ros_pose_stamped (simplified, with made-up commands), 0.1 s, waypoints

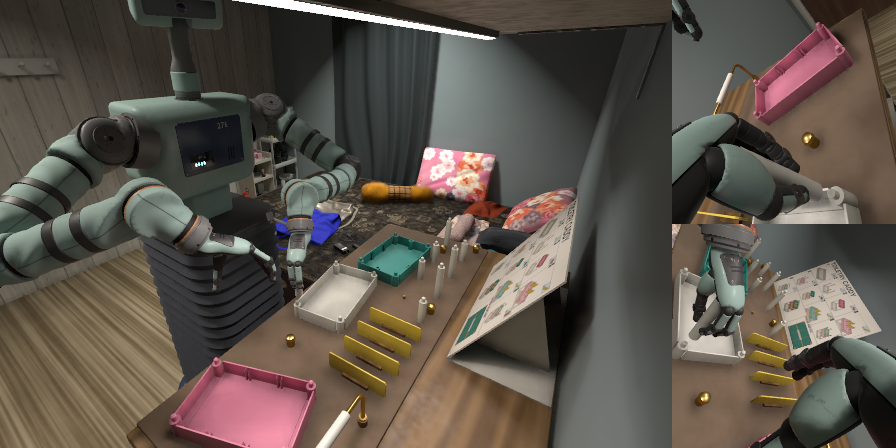R 421 -213 1020, 5 7 -100, 61 78 9, 81, tips 13 -10 103, 18 89 104, 3 90 105. L 396 -51 912, 0 0 -100, -61 79 0, 11, tips 13 -29 104, 17 -52 105, 3 -52 105. Base. Camera 852 -509 1374, -53 72 -44, 81 59 -2
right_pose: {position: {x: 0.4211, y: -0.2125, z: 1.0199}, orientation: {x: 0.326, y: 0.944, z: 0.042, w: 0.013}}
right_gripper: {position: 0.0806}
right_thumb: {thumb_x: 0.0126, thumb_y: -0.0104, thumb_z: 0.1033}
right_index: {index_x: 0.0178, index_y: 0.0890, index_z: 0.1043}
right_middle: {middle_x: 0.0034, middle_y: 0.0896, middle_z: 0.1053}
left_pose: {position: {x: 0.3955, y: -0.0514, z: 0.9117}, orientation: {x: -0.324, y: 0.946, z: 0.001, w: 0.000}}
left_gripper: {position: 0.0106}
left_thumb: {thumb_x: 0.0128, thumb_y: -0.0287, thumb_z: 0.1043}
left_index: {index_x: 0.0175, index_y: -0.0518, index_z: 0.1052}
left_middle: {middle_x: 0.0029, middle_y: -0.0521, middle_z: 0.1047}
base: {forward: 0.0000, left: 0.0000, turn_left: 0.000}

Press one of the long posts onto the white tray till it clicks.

right_pose: {position: {x: 0.4217, y: -0.2112, z: 1.0206}, orientation: {x: 0.327, y: 0.944, z: 0.039, w: 0.014}}
left_pose: {position: {x: 0.3923, y: -0.0551, z: 0.9036}, orientation: {x: -0.331, y: 0.944, z: 0.000, w: -0.002}}
left_gripper: {position: 0.0000}
left_thumb: {thumb_x: 0.0128, thumb_y: -0.0378, thumb_z: 0.1013}
left_index: {index_x: 0.0175, index_y: -0.0458, index_z: 0.1032}
left_middle: {middle_x: 0.0033, middle_y: -0.0481, middle_z: 0.1030}
base: {forward: 0.0004, left: -0.0009, turn_left: 0.000}
